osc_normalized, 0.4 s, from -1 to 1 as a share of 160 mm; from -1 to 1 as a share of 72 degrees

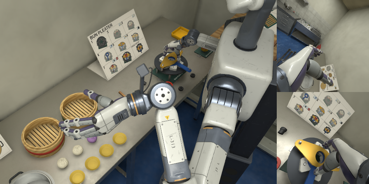R 368 -474 122, -2 0 -100, 94 -35 -1, 91, tips 15 -6 124, 23 100 126, 6 100 125, -10 40 66, -21 39 59. L 438 474 667, 98 -4 -22, -3 -100 4, 96, tips 15 12 123, 21 -106 124, 4 -106 125, -13 -107 122, -28 -104 102. Base. Camera 158 839 1220, 20 -64 -74, -94 -35 4

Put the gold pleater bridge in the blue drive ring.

[0.000, 0.000, -0.024, 0.000, 0.000, 0.000, -0.87, 0.000, 0.012, 0.000, 0.000, -0.013, 0.000, 0.000, -0.019, -0.005, 0.000, 0.000, 0.000, 0.000, 0.000, 0.000, 0.000, 0.000, 0.000, 0.000, 0.000, 0.000, -1.00, 0.000, 0.000, 0.000, 0.000, 0.000, 0.000, 0.000, 0.000, 0.000, 0.000, 0.000, 0.000, 0.000, 0.000, 0.000, 0.000, 0.000, 0.000]
